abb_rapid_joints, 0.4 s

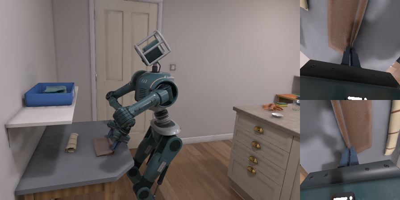R joints 54 36 -104 128 15 -88 12, 331 -97 785, 50 1 -86, 86 -1 50, 5. L joints 75 26 -126 128 23 -82 31, 328 96 786, 50 0 -87, -87 0 -50, 5. Torso joints 401. Base. Camera 532 1320 1426, -33 -91 -24, -94 33 4
T_ROB_R: MoveAbsJ [53.9,35.6,-104.4,127.9,14.6,-87.5,12.1], vmax, fine, tool0;
T_ROB_R: g_MoveTo 5.4;
T_ROB_L: MoveAbsJ [74.9,26.5,-125.8,128.2,22.9,-82.2,31.4], vmax, fine, tool0;
T_ROB_L: g_MoveTo 4.9;
Set_torso [400.6];
Set_base [0.0,0.0,0.0];

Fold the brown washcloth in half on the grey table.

T_ROB_R: MoveAbsJ [54.0,35.6,-104.1,128.2,15.7,-87.8,11.9], vmax, fine, tool0;
T_ROB_R: g_MoveTo 15.4;
T_ROB_L: MoveAbsJ [75.1,26.6,-125.4,128.4,23.9,-81.8,31.0], vmax, fine, tool0;
T_ROB_L: g_MoveTo 19.9;
Set_base [0.1,-0.1,0.0];
